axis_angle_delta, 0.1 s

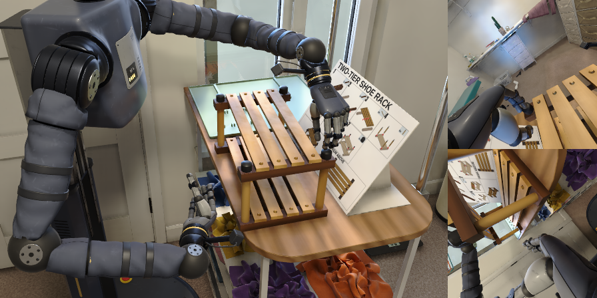R 290 -98 129, -30 77 56, 24 63 -74, 96, tips 15 -12 123, 21 106 124, 4 106 125, -13 107 122, -28 104 102. L 586 0 214, 5 -12 -99, -45 89 -13, 33, tips 15 -22 124, 24 -71 125, 7 -70 125, -10 -40 66, -22 -39 59. Base. Camera 461 -967 806, -10 83 -55, 99 12 -1

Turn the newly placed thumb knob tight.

right position: 0.1 -0.1 0.0; rotation: 0.62 0.78 -0.07 0.1; thumb: 0.0 0.0 0.0; index: 0.0 0.0 0.0; middle: 0.0 0.0 0.0; ring: 0.0 0.0 0.0; little: 0.0 0.0 0.0
left position: 0.0 0.0 -1.1; rotation: 0.85 0.51 0.10 0.6; gripper: 3.2; thumb: 0.0 0.0 0.0; index: 0.0 0.0 0.0; middle: 0.0 0.1 0.0; ring: 0.0 0.0 0.0; little: 0.0 0.0 -0.1
